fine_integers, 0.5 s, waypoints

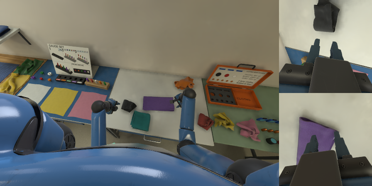R 530 -225 883, 18 6 -98, -80 -58 -18, 42. L 401 239 944, 47 -16 -87, -82 27 -50, 29. Base. Head 10 58. Camera 98 12 1668, 52 9 -85, 17 -98 0
53003,-22509,88283,-26664,13708,-2040,4157,40064,23853,94449,-16269,22465,-6066,2888,0,0,0,1738,10132

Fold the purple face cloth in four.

55051,-21539,87100,-29901,5335,-611,4457,40070,23856,94443,-16271,22466,-6067,2888,22,12,0,1757,10131
